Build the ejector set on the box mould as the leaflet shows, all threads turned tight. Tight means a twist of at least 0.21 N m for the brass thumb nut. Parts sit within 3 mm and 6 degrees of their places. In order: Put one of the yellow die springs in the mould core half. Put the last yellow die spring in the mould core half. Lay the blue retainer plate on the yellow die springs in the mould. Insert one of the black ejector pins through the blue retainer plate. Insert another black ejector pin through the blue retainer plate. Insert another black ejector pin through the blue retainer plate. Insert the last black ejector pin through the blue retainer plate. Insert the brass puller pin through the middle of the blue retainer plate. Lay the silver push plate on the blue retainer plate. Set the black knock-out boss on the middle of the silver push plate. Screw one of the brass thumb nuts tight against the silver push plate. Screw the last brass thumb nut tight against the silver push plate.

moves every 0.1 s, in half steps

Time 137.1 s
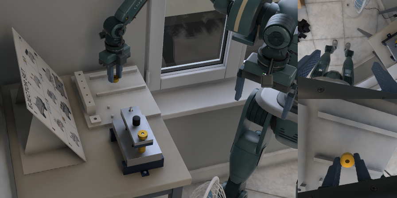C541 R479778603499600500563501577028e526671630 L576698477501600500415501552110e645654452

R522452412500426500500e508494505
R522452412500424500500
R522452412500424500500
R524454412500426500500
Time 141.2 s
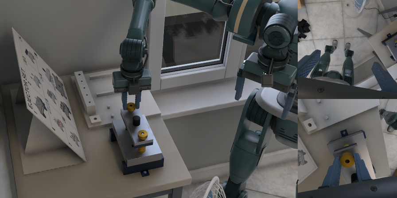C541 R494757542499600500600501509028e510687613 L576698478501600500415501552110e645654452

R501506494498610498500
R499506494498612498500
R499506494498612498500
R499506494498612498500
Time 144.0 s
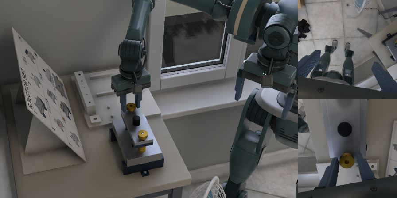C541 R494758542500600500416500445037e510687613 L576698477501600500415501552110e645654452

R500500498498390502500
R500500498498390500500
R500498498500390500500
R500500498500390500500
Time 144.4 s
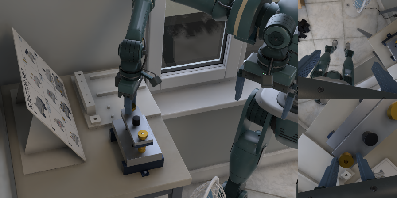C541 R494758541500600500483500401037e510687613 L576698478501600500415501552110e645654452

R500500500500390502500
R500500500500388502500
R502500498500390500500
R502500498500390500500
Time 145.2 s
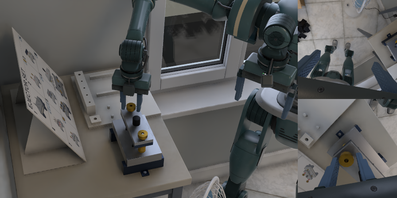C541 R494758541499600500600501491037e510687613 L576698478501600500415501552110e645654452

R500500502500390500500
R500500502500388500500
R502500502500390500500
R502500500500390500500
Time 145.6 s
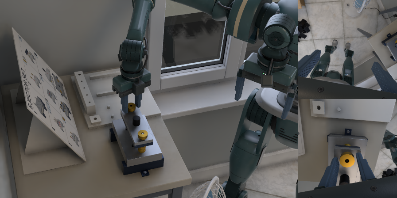C541 R494758541499600500574500567037e510687613 L576698477501600500415501552110e645654452

R500500500500390500500
R500500502498390500500
R500500502498390500500
R500500502500390502500
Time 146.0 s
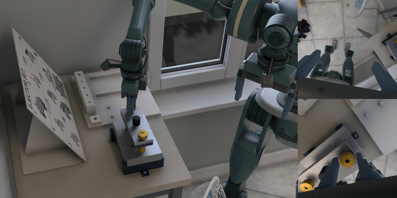C541 R494758542500600500502501600037e510686613 L576698477501600500415501552110e645654452

R500500500500390502500
R498500502500390500500
R498500502500390500500
R498500500500396500500
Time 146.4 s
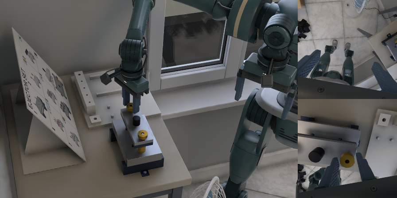C541 R494758542500600500428500569037e510686613 L576698477501600500415501552110e645654452

R500498500500434500500
R500500500
hold
R500500500500500500463
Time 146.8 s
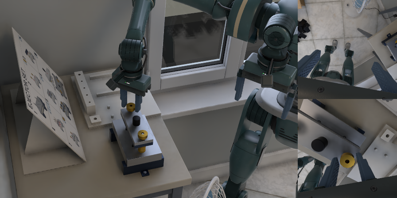C541 R494758542500600500411500546037e510686613 L576698477501600500415501552110e645654452

hold
hold
hold
R500500500500508500500
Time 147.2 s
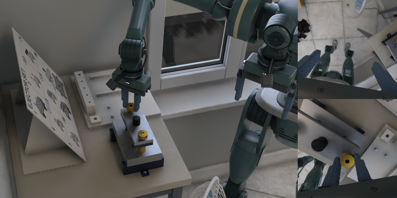C541 R494758542500600500411500545028e510686613 L576698477501600500415501552110e645654452

R500500500500546500500
R500500500500588500500
R502500500500606500500
R502500498500610500500
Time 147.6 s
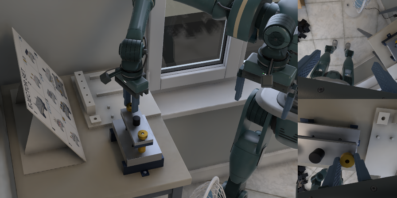C541 R494758542499600500447500585028e511686613 L576698477501600500415501552110e645654452

R502500498500610498500
R502500498500610498500
R502500498500610498500
R502500496500610498500
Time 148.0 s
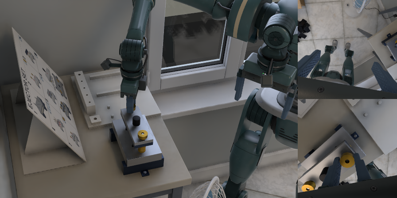C541 R494758542499600500526501597028e510686613 L576698478501600500415501552110e645654452

R502500496500610498500
R502500496500610498500
R502500496500610498500
R500500496500610498500
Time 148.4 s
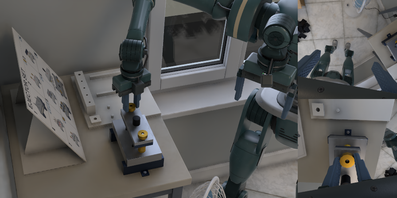C541 R494758542499600500588501547028e510686613 L576698478501600500415501552110e645654452

R500500496500610498500
R500500496500610498500
R500500496498610498500
R500500496498610498500
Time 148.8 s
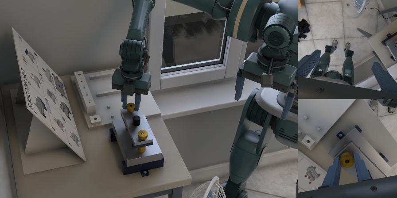C541 R494758542499600500595501467028e510686613 L576698478501600500415501552110e645654452

R498500496498610498500
R498500496498610498500
R498500496498610498500
R498500496498610498500
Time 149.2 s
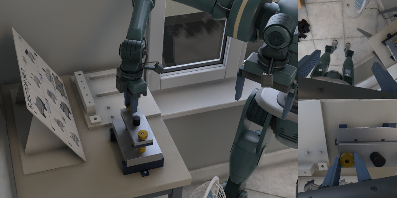C541 R494758542499600501541501409028e510686613 L576698478501600500415501552110e645654452

R498500496498610500500
R498500498498612500500
R498500498498612500500
R498500498500610500500e500508502 Le500500500
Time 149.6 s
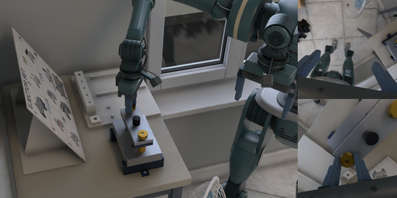C541 R494758542499600500461500408028e510686613 L576698478501600500415501552110e645654452

R498500498500610500500
R498500498500610500500
R498500500500610500500
R498500500500604500500
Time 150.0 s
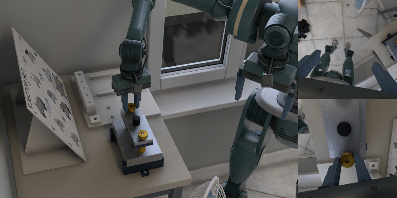C541 R494758542499600500406499466028e510687613 L576698478501600500415501552110e645654452

R498500500500566500500
hold
hold
hold
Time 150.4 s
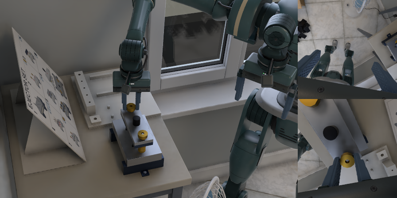C541 R494758542499600500400499494028e510687613 L576698477501600500415501552110e645654452

R498500500500500500510
R498500500500500500509
hold
hold
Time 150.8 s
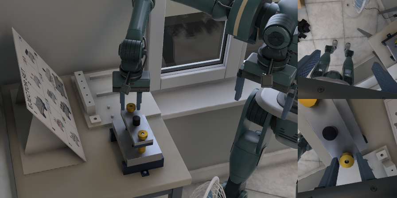C541 R494758542499600500400499495037e510687613 L576698477501600500415501552110e645654452

R500500500500476500500
R500500498500432500500
R498500498498400500500
R498500498498390500500
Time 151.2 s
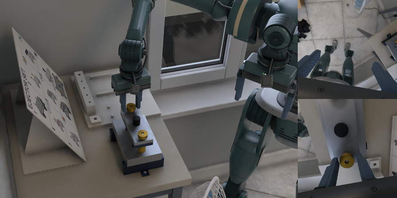C541 R494758542500600500412500453037e510687613 L576698477501600500415501552110e645654452

R498500500500390502500
R500500500500390502500
R500500498500388500500
R500500498500390500500
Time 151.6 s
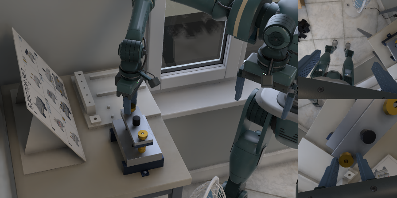C541 R493758541499600500475500403037e510687613 L576698477501600500415501552110e645654452

R502500498500390500500
R502500500500390502500
R500500500498390502500
R500500498498390500500
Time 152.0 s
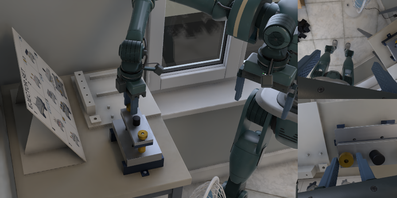C541 R494758541499600500553500415037e510687613 L576698477501600500415501552110e645654452

R502500498500390500500
R502500500500390502500
R502500500500390502500
R502500502500390500500
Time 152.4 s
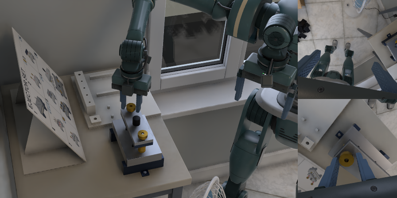C541 R494758541499600500598501481037e510687613 L576698477501600500415501552110e645654452

R502500500500388500500
R500500500500388500500
R502500502500390500500
R502500502500390500500
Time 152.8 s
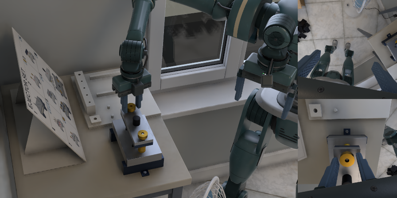C541 R494758541500600500580500560037e510687613 L576698477501600500415501552110e645654452

R500500502498390500500
R500500502498390500500
R500500502500390502500
R500500500500390502500
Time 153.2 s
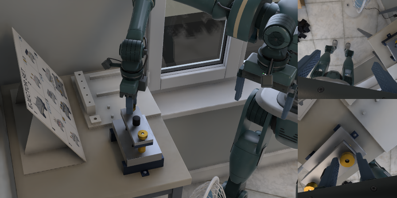C541 R494758542499600500511500599037e510686613 L576698477501600500415501552110e645654452

R500500500500390500500
R498500502500390500500
R498500502500390500500
R498500500500390500500
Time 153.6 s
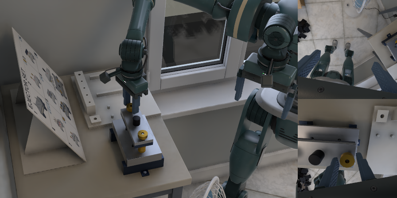C541 R494758542500600500435500576037e510686613 L576698477501600500415501552110e645654452

R500500500500414500500
R500500500500458500500
hold
hold
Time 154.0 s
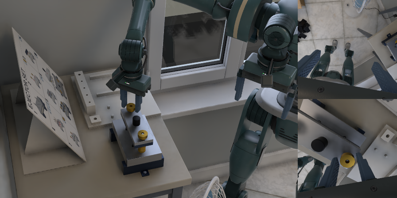C541 R494758542500600500411500545037e510686613 L576698477501600500415501552110e645654452

R500500500500500500463
hold
hold
hold
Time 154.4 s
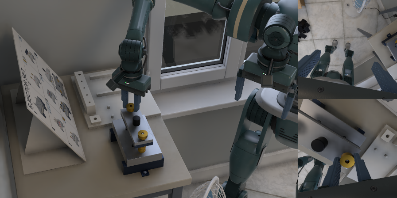C541 R494758542500600500411500545028e510686613 L576698477501600500415501552110e645654452

hold
hold
R500500500500524500500
R500500500500568500500
R502500500500600500500
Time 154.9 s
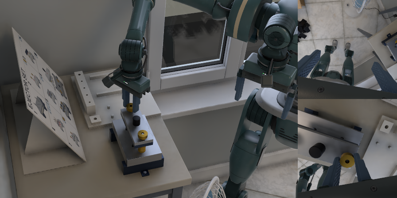C541 R494758542500600500430500571028e510686613 L576698477501600500415501552110e645654452

R502500500500610500500
R502500498500610500500
R502500498500610500500
R502500498500610498500
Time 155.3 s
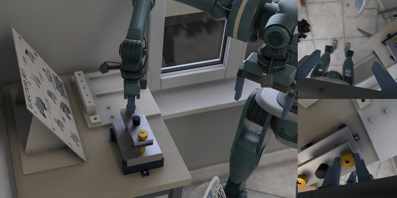C541 R494758542499600500505500600028e510686613 L576698478501600500415501552110e645654452

R502500498500610498500
R502500496500610498500
R502500496500610498500
R502500496500610498500
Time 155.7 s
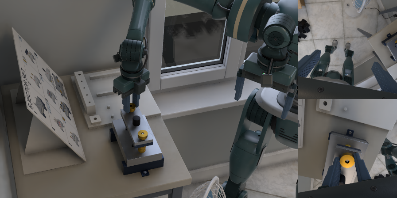C541 R494758542499600500577501564028e510686613 L576698478501600500415501552110e645654452

R502500496500610498500
R501500494500610498500
R501500494500610498500
R501500494498610498500
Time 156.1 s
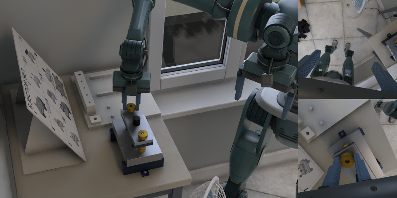C541 R494758542499600500599501488028e510686613 L576698478501600500415501552110e645654452

R501500494498610498500
R499500494498610498500
R499500494498610498500
R498500496498612498500
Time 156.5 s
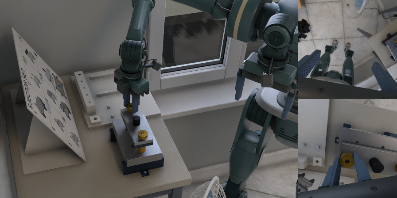C541 R494758542499600501559501419028e510686613 L576698478501600500415501552110e645654452

R498500496498612500500e500508502 Le500500500
R496500496498610500500
R496500496498612500500
R496500498498612500500
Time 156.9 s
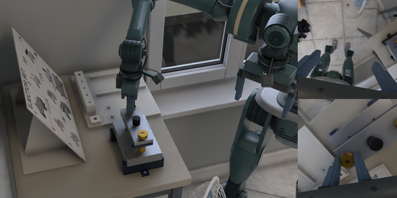C541 R494758542499600500481500402028e510687613 L576698478501600500415501552110e645654452

R496500498500610500500
R498500498500610500500
R498500498500610500500
R498500500500612500500
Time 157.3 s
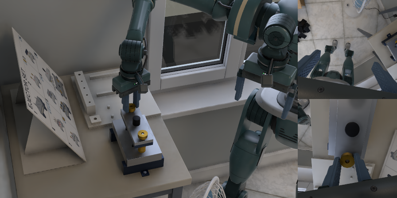C541 R494758542499600500415500447028e510687613 L576698478501600500415501552110e645654452

R498500500500610500500
R498500500500586500500
R498500500500542500500
hold
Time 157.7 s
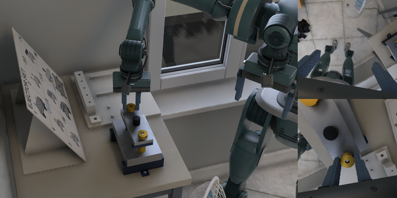C541 R494758542499600500400499494028e510687613 L576698477501600500415501552110e645654452

hold
R498500500500500500510
R498500500500500500509
hold
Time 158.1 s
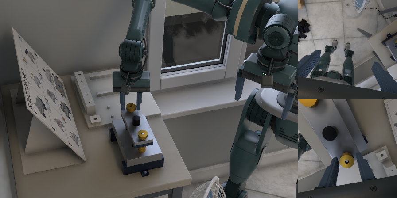C541 R494758542499600500400499494037e510687613 L576698477501600500415501552110e645654452

hold
R500500500500492500500
R500500500500454500500
R500500500500414500500
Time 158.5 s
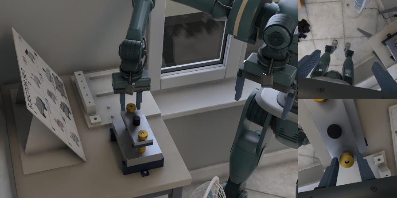C541 R494758542499600500404499471037e510687613 L576698477501600500415501552110e645654452

R500500498500394500500
R498500498500390500500
R498500498500390500500
R498500498498390500500
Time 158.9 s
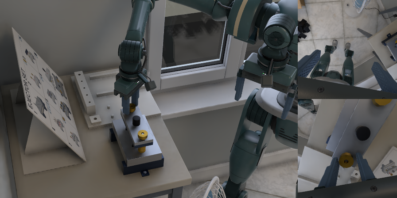C541 R494758541500600500455500411037e510687613 L576698477501600500415501552110e645654452

R500500498498390502500
R500500500500390502500
R502500500500390500500
R502500498500390500500
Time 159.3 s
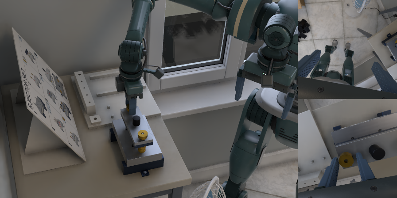C541 R494758541500600500535500406037e510687613 L576698477501600500415501552110e645654452

R500500498500390502500
R500500500500388502500
R502500500500390500500
R502500500500390500500
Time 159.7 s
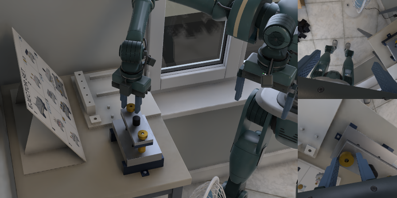C541 R494758541499600500593501462037e510687613 L576698477501600500415501552110e645654452

R502500500498390500500
R502500500498390500500
R502500500500390500500
R502500500500390500500
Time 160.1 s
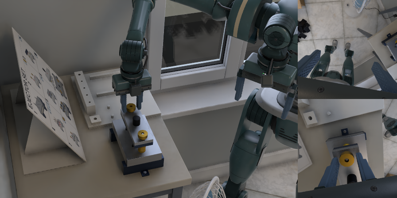C541 R494758541500600500591501542037e510687613 L576698477501600500415501552110e645654452

R500500502500390500500
R500500502500390502500
R500500502500390502500
R500500502500390500500
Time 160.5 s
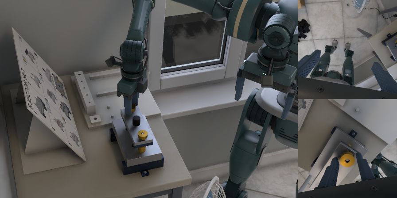C541 R494758542499600500531500595037e510686613 L576698477501600500415501552110e645654452

R500500502500388500500
R500500502500388500500
R500500502500390500500
R498500502500390500500
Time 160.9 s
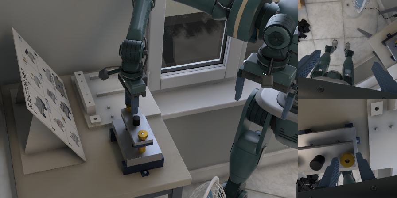C541 R494758542500600500451500587037e510686613 L576698477501600500415501552110e645654452

R498500500498390500500
R498500500498398500500
R500500500500436502500
hold
